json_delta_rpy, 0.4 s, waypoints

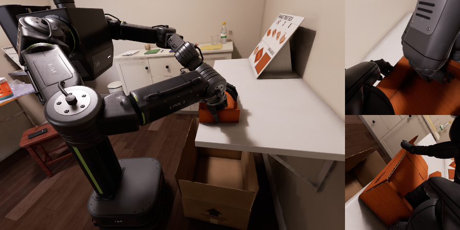R 552 -190 841, 22 0 -98, 15 99 3, 0, tips 12 29 104, 19 42 104, 5 42 105, -8 37 47, -19 35 44. L 559 -114 865, 3 -1 -100, -96 28 -3, 81, tips 13 32 88, 18 -110 89, 4 -111 90, -11 -111 87, -26 -105 70. Base. Camera 462 -683 1169, -11 85 -52, 99 5 -13

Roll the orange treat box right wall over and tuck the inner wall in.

{"right": {"position": {"x": 0.8, "y": -0.8, "z": 2.2}, "rotation": {"roll": 0.6, "pitch": 0.3, "yaw": 9.3}, "thumb": {"thumb_x": 0.0, "thumb_y": -1.1, "thumb_z": 0.0}, "index": {"index_x": 0.7, "index_y": 1.1, "index_z": 0.1}, "middle": {"middle_x": -0.1, "middle_y": 1.1, "middle_z": 0.1}, "ring": {"ring_x": 0.0, "ring_y": -0.9, "ring_z": 1.2}, "little": {"little_x": 0.4, "little_y": 0.1, "little_z": -0.1}}, "left": {"position": {"x": -17.4, "y": 0.0, "z": -3.6}, "rotation": {"roll": 0.2, "pitch": 1.0, "yaw": 10.1}, "thumb": {"thumb_x": -1.8, "thumb_y": -0.8, "thumb_z": 0.2}, "index": {"index_x": 0.3, "index_y": 0.8, "index_z": 0.9}, "middle": {"middle_x": -0.1, "middle_y": 19.5, "middle_z": 7.9}, "ring": {"ring_x": 0.1, "ring_y": 0.2, "ring_z": 0.1}, "little": {"little_x": 0.2, "little_y": 0.2, "little_z": 0.2}}, "base": {"forward": 0.2, "left": -0.4, "turn_left": 0.0}}
